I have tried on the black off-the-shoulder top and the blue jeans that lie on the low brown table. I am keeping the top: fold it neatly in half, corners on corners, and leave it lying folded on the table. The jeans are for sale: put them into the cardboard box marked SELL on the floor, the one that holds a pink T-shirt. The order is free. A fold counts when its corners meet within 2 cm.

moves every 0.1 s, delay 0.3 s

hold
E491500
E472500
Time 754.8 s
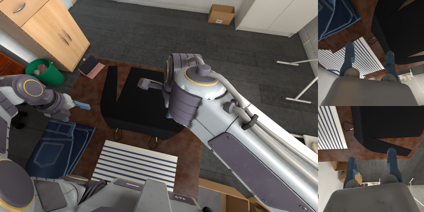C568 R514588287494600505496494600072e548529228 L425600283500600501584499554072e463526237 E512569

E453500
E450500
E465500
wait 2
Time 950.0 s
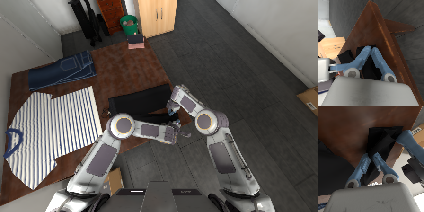C568 R523673304479591463545475414003e551591272 L537673292538570561463572441000e471595269 E500569

hold
hold
hold
hold
hold
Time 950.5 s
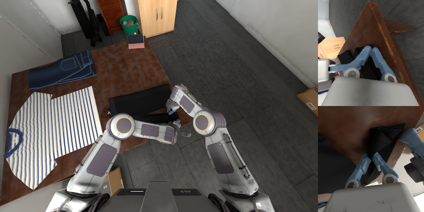C568 R522673306479591464545477414002e549593271 L537673292538570561463572441000e471595269 E500569

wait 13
L501498501500501500512
R500500500499499500500 L502496502500501500524
L503494504
R500500499 L503493505
R501500496499501498500
R501499493498501497500
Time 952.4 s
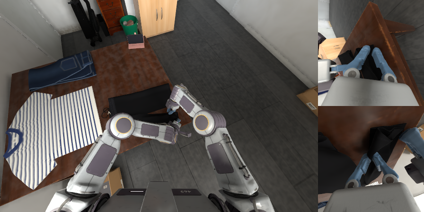C568 R522672306479591464546476414002e549593271 L537673292538570561463572441009e471594269 E500569

R501498491497502496500 L500500500
R501498491496502496500
R501499492496502497500
R501500492496502498500
hold
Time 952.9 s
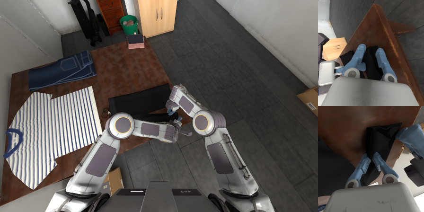C568 R523672304481591462544473414002e549592271 L538671293538570561463572441024e471593269 E500569

hold
hold
hold
L499499497501500500488
L498497494501500500476
L498495494
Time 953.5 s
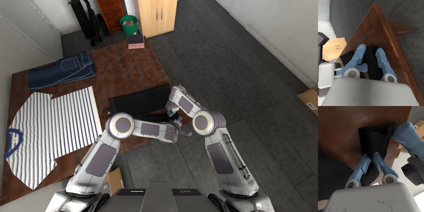C568 R523672302483589459542469415002e548592271 L538671293538570561463572441024e471593269 E500569

L499495497
L500496503
L501497507
L501500510
L500503511
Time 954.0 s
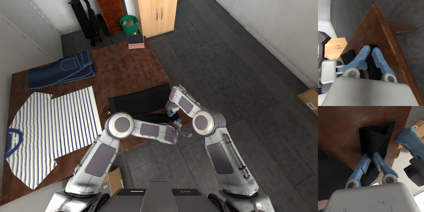C568 R523672302483589459542469415002e548592271 L537670292538569561463572442001e471593269 E500569

L500507510
L500509507
L500510504
L500510501e499509499
L500508500e497509500
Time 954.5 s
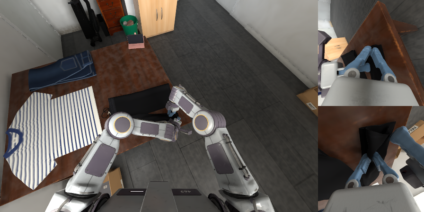C568 R523672302483589459542469415002e548592271 L537671295538569561463572441000e470593269 E500569

Le498505500
hold
hold
hold
hold
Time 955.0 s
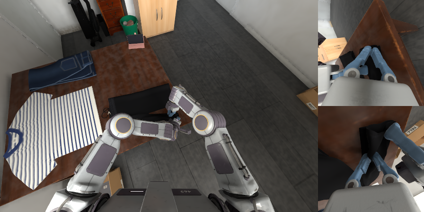C568 R523672302483589459542469415002e548592271 L538673296538569561463572442000e470596269 E500569

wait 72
R500500502500501500500
R500500505501503501500
R500501507501504501500
R500502508502504502500
R500502508502504501500
R499502507503503500500
hold
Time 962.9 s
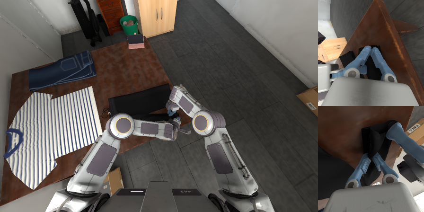C568 R523672303481590460539470413002e548592271 L537674296538569561463572442000e470596269 E500569

hold
hold
hold
R500501501505504499505
R500501502510508497513
R500500504514512497500e532485505
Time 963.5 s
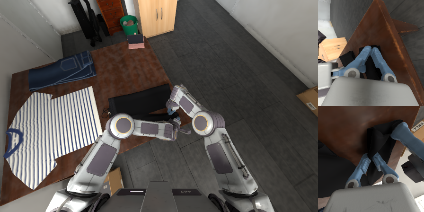C568 R523673305479591463537472411002e549593271 L537674296538569561463572442000e470596269 E500569

R499499506516513496519
R499498508514514497500
R499498510512514497500
R500499512509514498500
R500500515506514499500
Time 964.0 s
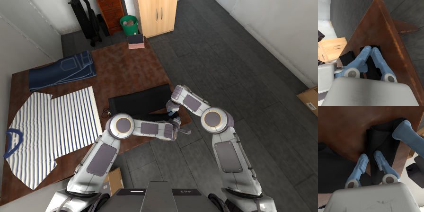C568 R523673306479595477526482405019e556589272 L537673296538569561463572442000e470595269 E500569

R500499517503513499500
R501496517500512499496
R504488514498508501500
R509481510495505503490
R516475502493503505489
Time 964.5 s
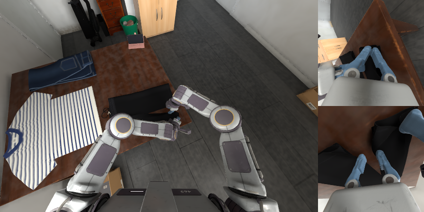C568 R523673311479597492507494400024e561588273 L537673296538569561463572442000e470595269 E500569

R522475496491502506500
R519481494492501505500
R511489495
hold
hold
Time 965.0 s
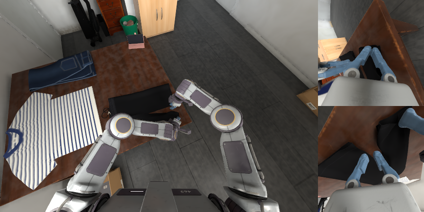C568 R527666315475596488499487401012e562586273 L538673296539569561463572442000e470595269 E500569

hold
hold
R507504489501500502488
R513507479501500503500
R516511472502500505500e551506491
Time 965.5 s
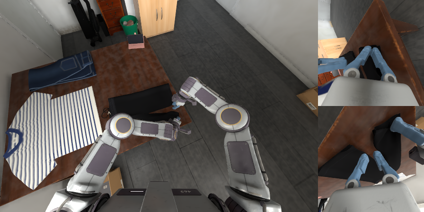C568 R530663314472595484499483401012e564584272 L538673296538569561463572442000e470595269 E500569

R514514472503500506500e549510489
R509517478
R505520485
R502519492
R501518497
